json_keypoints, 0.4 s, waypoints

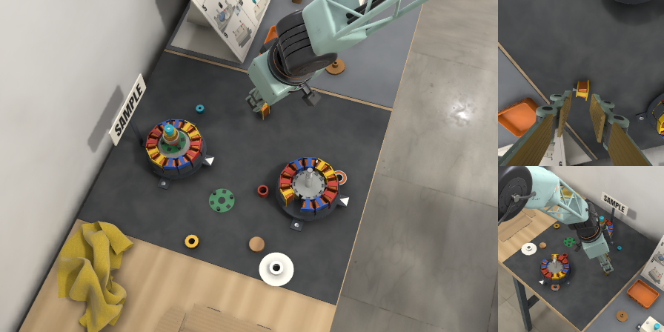R 979 -7 76, 30 -22 -93, 59 81 0, 35. Camera 731 649 1131, 19 -41 -89, -94 -33 -5
{"arm": {"points": [942.7, 19.4, 187.3, 963.1, -29.1, 75.9, 995.6, 15.7, 76.1]}}

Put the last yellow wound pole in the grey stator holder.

{"arm": {"points": [948.5, 16.4, 170.3, 968.2, -32.3, 58.9, 1001.2, 12.0, 59.1]}}
